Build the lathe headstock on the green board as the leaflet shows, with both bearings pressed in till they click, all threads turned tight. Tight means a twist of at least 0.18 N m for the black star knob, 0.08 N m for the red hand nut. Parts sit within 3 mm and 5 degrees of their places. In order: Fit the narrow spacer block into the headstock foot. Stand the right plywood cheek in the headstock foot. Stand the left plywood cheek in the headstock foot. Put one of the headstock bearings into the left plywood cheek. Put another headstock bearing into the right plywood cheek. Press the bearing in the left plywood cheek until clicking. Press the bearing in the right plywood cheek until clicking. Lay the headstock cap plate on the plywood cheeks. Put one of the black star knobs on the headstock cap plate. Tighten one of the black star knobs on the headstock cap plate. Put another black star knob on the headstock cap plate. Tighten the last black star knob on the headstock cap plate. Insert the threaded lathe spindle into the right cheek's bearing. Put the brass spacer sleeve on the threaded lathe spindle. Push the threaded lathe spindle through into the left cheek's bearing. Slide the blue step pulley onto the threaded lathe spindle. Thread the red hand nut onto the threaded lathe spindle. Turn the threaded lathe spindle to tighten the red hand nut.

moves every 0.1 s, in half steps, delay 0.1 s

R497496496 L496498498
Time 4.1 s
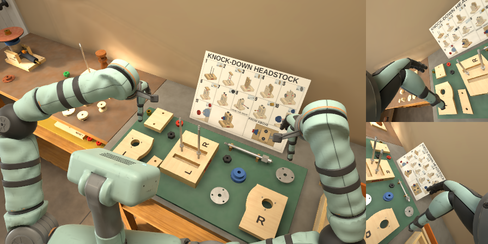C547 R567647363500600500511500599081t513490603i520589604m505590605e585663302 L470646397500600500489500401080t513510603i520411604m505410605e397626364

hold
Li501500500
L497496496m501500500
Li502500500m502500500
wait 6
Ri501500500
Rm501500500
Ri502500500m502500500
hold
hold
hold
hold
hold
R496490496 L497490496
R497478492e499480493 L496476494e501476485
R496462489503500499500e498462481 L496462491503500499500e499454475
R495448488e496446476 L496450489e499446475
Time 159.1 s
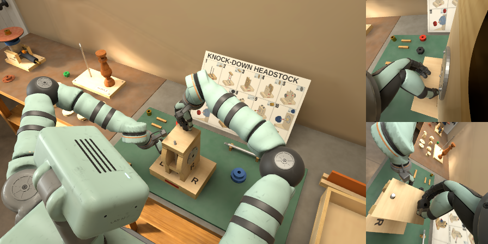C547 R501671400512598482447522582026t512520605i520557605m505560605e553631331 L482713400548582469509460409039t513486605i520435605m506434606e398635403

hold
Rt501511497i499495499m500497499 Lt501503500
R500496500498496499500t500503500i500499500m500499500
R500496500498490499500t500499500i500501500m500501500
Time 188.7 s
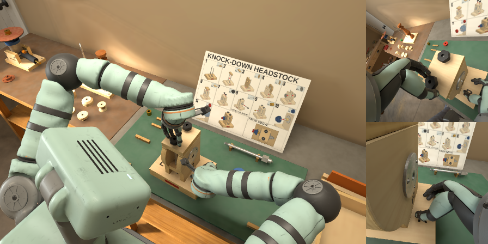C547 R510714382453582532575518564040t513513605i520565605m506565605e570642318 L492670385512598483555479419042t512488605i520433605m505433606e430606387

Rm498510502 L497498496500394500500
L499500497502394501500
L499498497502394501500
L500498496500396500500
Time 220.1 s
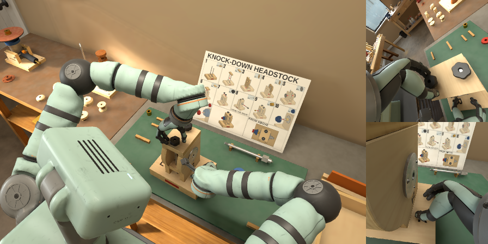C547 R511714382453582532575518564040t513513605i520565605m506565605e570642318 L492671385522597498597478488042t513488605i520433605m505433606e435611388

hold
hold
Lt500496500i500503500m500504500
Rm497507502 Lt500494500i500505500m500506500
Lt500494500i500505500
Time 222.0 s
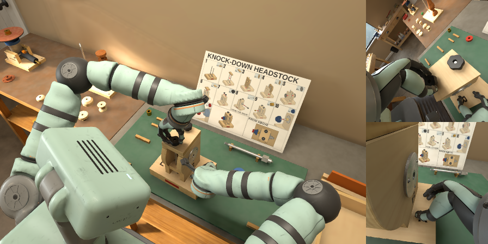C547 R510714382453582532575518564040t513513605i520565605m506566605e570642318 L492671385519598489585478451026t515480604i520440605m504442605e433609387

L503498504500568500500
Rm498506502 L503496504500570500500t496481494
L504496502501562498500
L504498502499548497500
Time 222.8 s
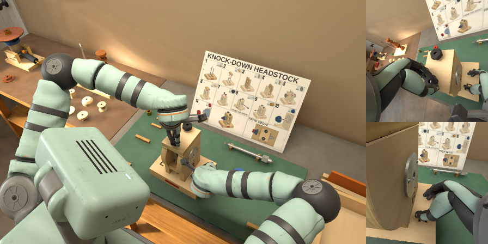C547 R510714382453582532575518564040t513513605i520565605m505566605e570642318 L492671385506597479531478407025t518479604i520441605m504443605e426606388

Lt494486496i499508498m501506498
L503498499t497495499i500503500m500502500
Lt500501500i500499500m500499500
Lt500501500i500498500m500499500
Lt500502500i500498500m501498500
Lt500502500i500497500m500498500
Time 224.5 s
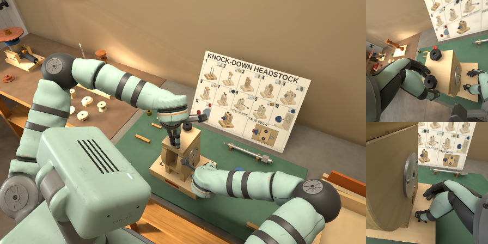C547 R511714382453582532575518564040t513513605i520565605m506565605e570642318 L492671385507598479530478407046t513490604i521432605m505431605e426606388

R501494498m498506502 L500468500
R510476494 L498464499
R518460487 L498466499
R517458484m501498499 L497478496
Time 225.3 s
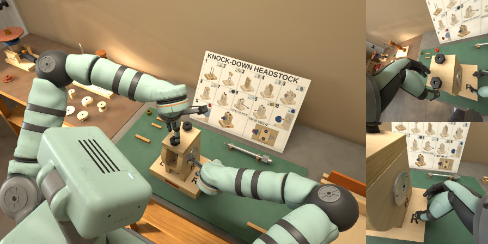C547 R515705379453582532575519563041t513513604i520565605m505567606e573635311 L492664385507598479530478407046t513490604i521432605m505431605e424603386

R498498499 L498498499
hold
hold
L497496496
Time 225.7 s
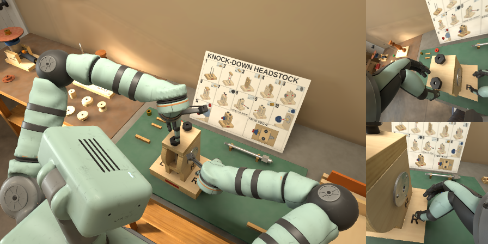C547 R515705379452582531575519563040t513513604i520565605m505566605e573635311 L492664386507597479530478407046t513490604i521432605m505431605e424603386

R497498501
hold
hold
hold
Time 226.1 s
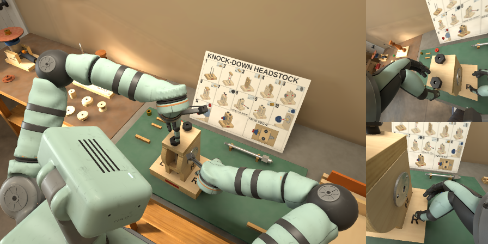C547 R515705379452582531575519563040t513513604i520565605m505566605e573635311 L492664385507597479530478407046t513490604i521432605m505431605e424602385

R518496505498496495500t500505500i500495500m500495500 L487500522i499501500m500502500
R541496512494490486500 L476504548502498501500t500494500i499503500m500503500
R560498523491484478500i500495500 L468512573502494501500t500498500m500502500
R574502535491482473500i500499500m500499500 L461522590502492501500t500496500i500502500m500502500
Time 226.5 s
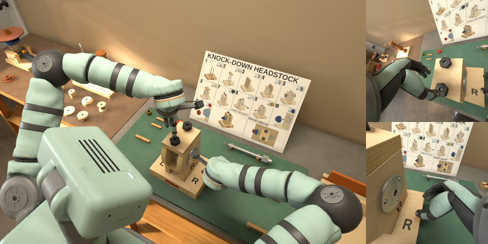C547 R521705381457586526573516567032t513517605i520561605m505562605e573634310 L489664393507598479531478407042t513488605i520433605m505433605e421603387

R579506544489480472500t500508498i500496499m500496499 L459530591504492502500t500489499i500506500m500506499
R580508549488480471500t500501500i500499500m500499500 L461536586505490503500t500497500i500501500m500502500
R583510553488480470500t500508498i500495499m500496499e478490529 L464544580505488503500t500501500
R587512555490480470500t500497501i500501501m500501501 L466548577505488503500t500505500
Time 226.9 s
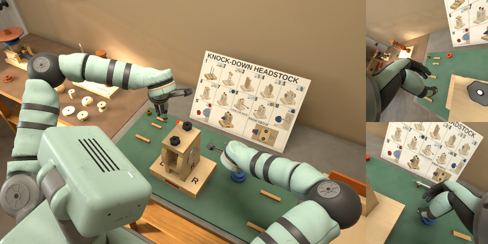C547 R540708392473596513564507576025t513521604i520558605m505559605e572631310 L481672413506598482538481410032t513481604i520437605m505437605e414608392

R588514556491480469500 L467552575505488503500
R586518552490480470500t500496501i500503500 L469558571505486503500
R569516541490484475500 L469560570507484504500
R551512528494490481500 L471560571507482504500
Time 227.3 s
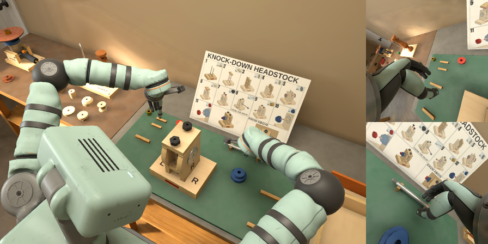C547 R559712404493600502552501585028t513519604i520559605m505560605e567632317 L473685430506599485548484413037t513486604i520435605m505436605e412616396

R527504513498494490500 L472560569507482504500
R506500501500498496500 L472560569509480504500
L471558571509480504500
L472556573510478503500
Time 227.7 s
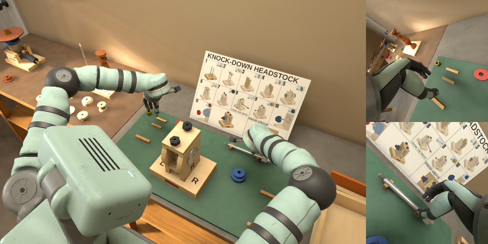C547 R565713407500600500549500587028t513519604i520560605m505560605e565634320 L467699446504599491560490421038t513486604i520435605m505436605e415626400

L472552578512476504500
L474546579511476505500
L478534565509480504500
L485522548507486504500
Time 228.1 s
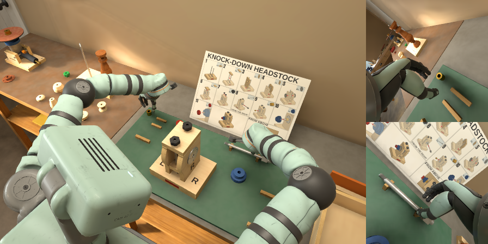C547 R565713407500600500549500587028t513519604i520560605m505560605e565634321 L460711464501600497574497432038t513486604i520435605m505436605e422638403

L490508524506492501500
hold
L500496496
R499496497 L502496496500500500500
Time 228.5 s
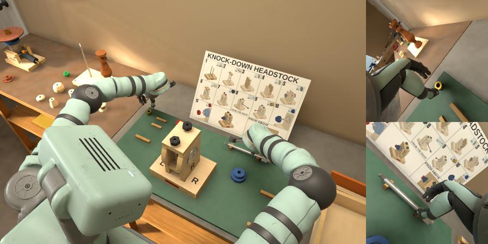C547 R565713407500600500549500587028t513519604i520560605m505560605e565634320 L458713469500600500577500436038t513486604i520435605m505436605e426644403

L501498498
L499498497
R499500497 L497498496
R499510497 L497504496
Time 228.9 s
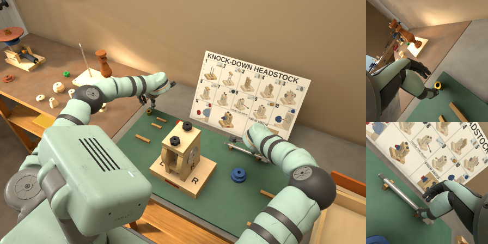C547 R565713407500600500549500587028t513519604i520560605m505560605e565634321 L459713469500600500577500436038t513486604i520435605m505436605e426644403

R497520496 L497514496
R497528496 L496524496
R500532496 L493530496
R499524497 L495528497
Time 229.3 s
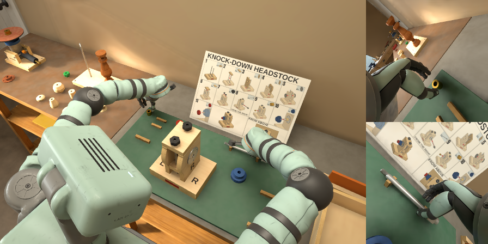C547 R565718407500600500549500587028t513519604i520560605m505560605e565637322 L458717469500600500577500436038t513486604i520435605m505436605e427647403

R499514497 L497520496
R499504497500500500500 L497514496
L497508496
hold
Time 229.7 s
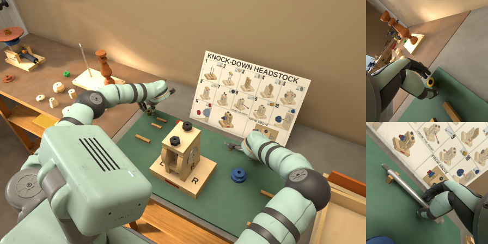C547 R565722407500600500549500587028t513519604i520560605m505560605e565640322 L458723469500600500577500436038t513486604i520435605m505436605e427650403

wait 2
Rt500505500i500496500m500495500 Lt500495500i500505500m500505500
hold
Rt500505500m500494500 Lt500495500m500505500
Rt500504500i500496500m500494500 Lt500496500i500504500m500505500
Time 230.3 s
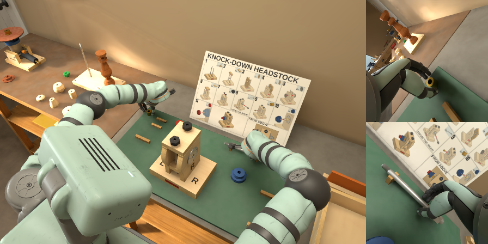C547 R565722407500600500549500587022t513522604i520557605m505557606e565640322 L458723469500600500577500436031t513483604i520439605m505439605e427651403

Rt500504500i500496500m500495500 Lt500496500i500504500m500505500
Rt500504500m500494499 Li500504500m500505500
Rt500504500i500496500m500494499 Lt500496500i500504500m500505500
Rt500504500i500496500m500494500 Lt500496500i500504500m500505500
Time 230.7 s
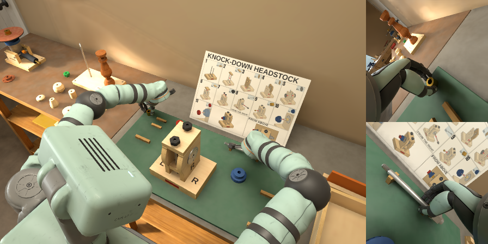C547 R565722407500600500549500587014t513526604i520553605m505551606e565640322 L458723469500600500577500436023t513479604i520443605m505444605e427651403

Rt500499500i500496500m501500500 Lt500496500i500504500m500505500
Ri500496500m500501499 Lt500501500i500505500m500501500
Ri500496500 Lt500497499i500501500m500502499
Rt500506499i500499500m500495499 Lt501490497i500503498m500504497
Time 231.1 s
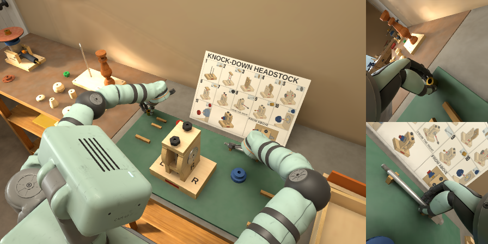C547 R565722407500600500549500587010t513527605i520549605m506549606e565640322 L458723469500600500577500436017t513477605i520447606m505448606e427651403

Rt501513497i499497498m500492498 Lt501484496i499504498m500506497
Rt501518494i499494497m499490497 Lt501488497m500505498
Ri499493497m499491496
Rt501517494m499490495
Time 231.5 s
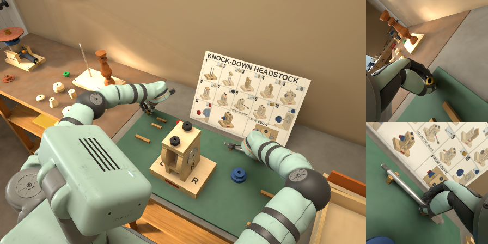C547 R565722407500600500549500587007t513529605i520548605m506548606e565640322 L458723469500600500577500436015t513475604i520447605m505449605e427651403

hold
hold
Rt501514496i497492497m498500500
Rt501515495
hold
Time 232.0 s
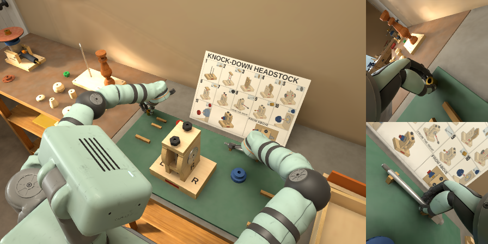C547 R565722407500600500549500587006t513529605i520548605m505548606e565640322 L458723469500600500577500436015t513475604i520447605m505448605e427651403

Rm500498499
Rt502513496m500498499
L500496496
Rm499498499
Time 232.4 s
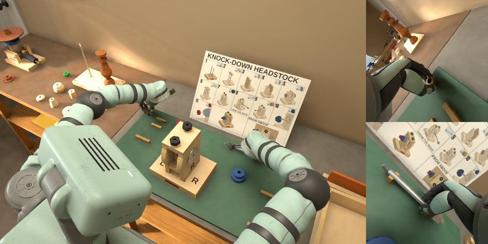C547 R565722407500600500549500587007t512530605i518549605m504550606e565640322 L458723469500600500577500436015t513475604i520447605m505448605e427651403

hold
hold
R500492496 L499490497
R500482496 L499480497
R500464496 L498466495
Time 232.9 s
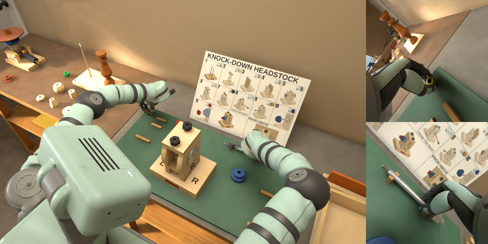C547 R564722407500600500549500587007t512530605i518549605m503550606e565639322 L458723469500600500577500436015t513475604i520447605m505448605e427650403

R500446496 L498454495
R494438490 L497454496
R487438482m500498499 L498464495
R476450463 L497478496
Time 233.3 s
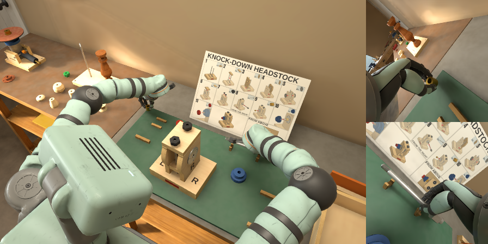C547 R565714406500600500549500587007t512530605i518549605m503550606e566633320 L458716469500600500577500436015t513475604i520447605m505448605e425645403

R467468445501500503500t502514496m499499499
R465480436
R467484427501498503500
R464482426501498503500
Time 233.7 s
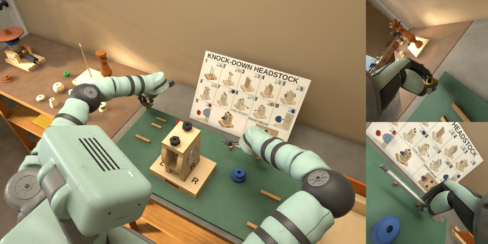C547 R559705397499600501549499587007t511530605i518549605m502551606e569625312 L458713469500600500577500436015t513475604i520447605m505448605e425643403

R461478427
R455472430501500503500
R446468433
R442466437
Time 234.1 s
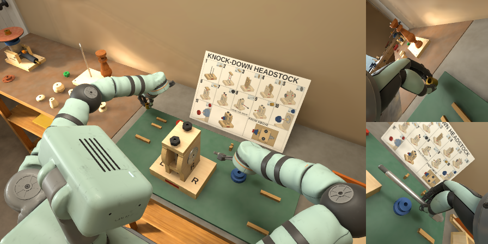C547 R552702382498600503548499587007t511531605i518549605m501552606e572620301 L458713469500600500577500436015t513475604i520447605m505448605e425643403

R444466443499498502500
R455472455
R471482470499500502500e491484496 L499496497
R485490486
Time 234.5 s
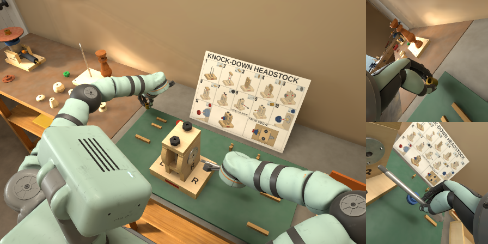C547 R540695369497600503548498588007t511531605i518549605m501552606e572615295 L458713469500600500577500436015t513475604i520447605m505448605e425644403

hold
hold
hold
R496496498499504497500
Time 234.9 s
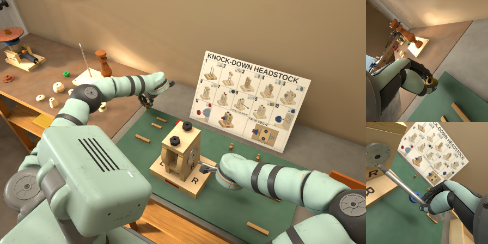C547 R537694367496600503548499588007t511531605i518549605m501552606e571613295 L458713469500600500577500436015t513475604i520447605m505448605e426644403

R493496501497510496500
R489496504496514494500
R488496505496516494500
R489496504496514494500
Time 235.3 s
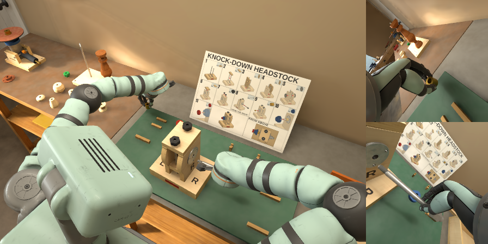C547 R537694367498600502552500585007t511531605i518549605m501552606e568612299 L458713469500600500577500436015t513475604i520447605m505448605e425644403

R493496501496510494500
R496496500499506497500
hold
hold
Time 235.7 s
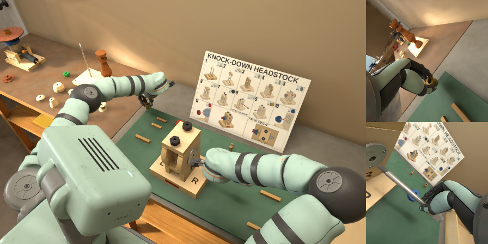C547 R535694368503600499560499580007t511531605i518549605m501552606e564610304 L458713469500600500577500436015t513475604i520447605m505448605e425644403

R496494500 Lt499490497
R489494504500502500500
R486496506
R486496506
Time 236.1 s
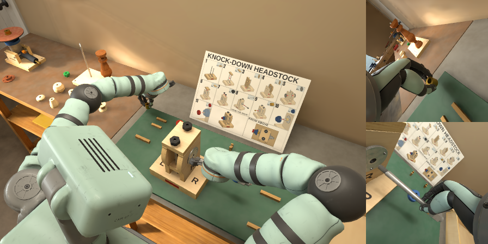C547 R534694369502600499561499579007t511531605i518549605m501552606e564610305 L458713469500600500577500436015t513475604i520447605m505448605e425644403

R488494505
R489494504
R490496502
R493496501 Lt502490498
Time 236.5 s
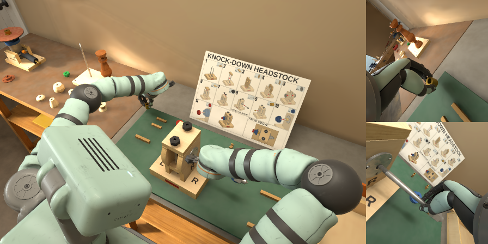C547 R532694370502600499561499579007t511531605i518549605m501552606e562610308 L458713469500600500577500436015t512475604i520447605m505448605e425644403

R495496502
hold
hold
hold
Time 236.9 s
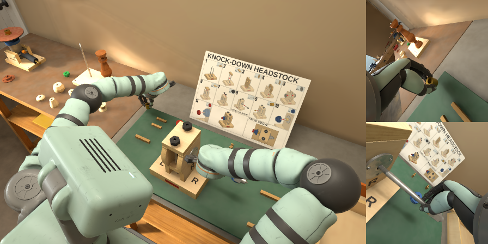C547 R531694371502600499561499579007t510531605i518549605m501552606e561610309 L458713469500600500577500436015t513475604i520447605m505448605e425644403

R490494502
R487494504
R483494507
R478494509
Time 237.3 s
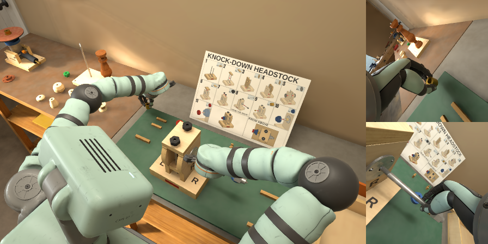C547 R530694371502600499561499579007t509531605i518549605m501552606e561610310 L458713469500600500577500436015t513475605i520447605m505448605e425644403

R477494511
R477494511
R475494514
R470496516
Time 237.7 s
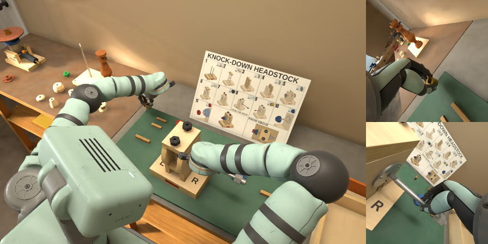C547 R527694373502600499561499579007t509531605i518549605m501552606e558610313 L458713469500600500577500436015t513475605i520447605m505448605e425644403

R470500516
R471500517
R474498516
R476496512
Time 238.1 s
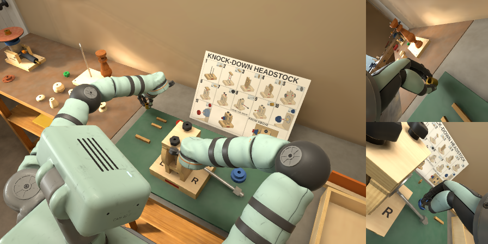C547 R520694377503600499561499579000t511539603i518545604m502550605e553610318 L457713469500600500577500436015t513475605i520447605m505448605e425644403

R480496508
R483498507
R485498508
R485496508
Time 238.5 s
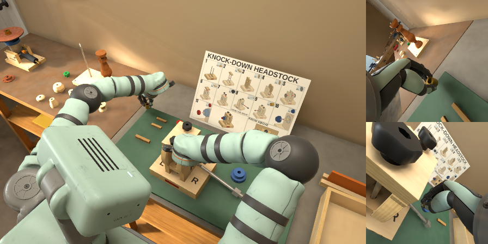C547 R515694380502600499561499579000t511539603i518545604m502550605e550610322 L458713469500600500577500436015t513475605i520447605m505448605e425644403

R485496508
R482498509
R483498507
R487496504
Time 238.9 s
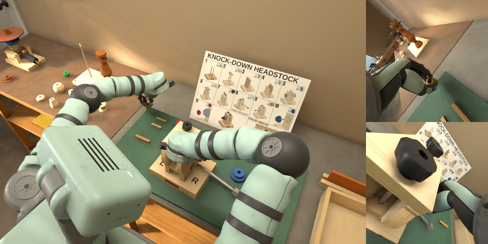C547 R512694383502600499561499579000t511539603i518545604m502550605e547611325 L458713469500600500577500436015t513475605i520447605m505448605e425644403

hold
hold
R501498498
hold
R502498496t501491502i502506502m502500500
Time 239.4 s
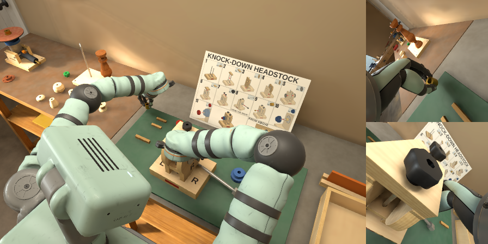C547 R510694384502600499561499579000t511539603i518545604m502550605e545611326 L458713469500600500577500436015t513475605i520447605m505448605e425644403

R513496488t501484502i502512502m504507500
R526496479t501481502i502514502m502510500
R541500471501500503500m502509500
R553508466504498504500i500505500
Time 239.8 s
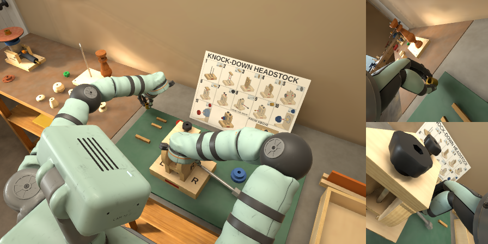C547 R514694381502600499561499579020t512524605i520556606m504557605e548611324 L457713469500600500577500436015t513475605i520447605m505448605e425644403

R561526468508498511500
R563542473512496517500
R562554475514496521500
R559556476516496522500
